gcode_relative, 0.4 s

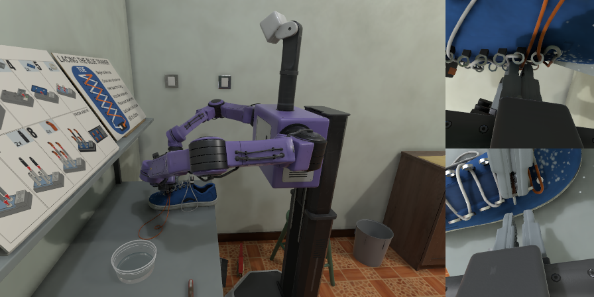R 487 -132 84, 5 37 -93, 99 -13 0, 12. L 496 -81 94, -21 -75 -63, 98 -13 -17, 4. Base. Camera 379 862 567, -11 -94 -31, -99 10 2

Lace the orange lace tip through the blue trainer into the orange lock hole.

T1 G91 G1 X0.9 Y8.3 Z-4.1 A-0.7 B0.1 C0.2 S11.5
T2 G91 G1 X-0.7 Y-4.6 Z-1.1 A0.0 B0.0 C0.0 S0.0
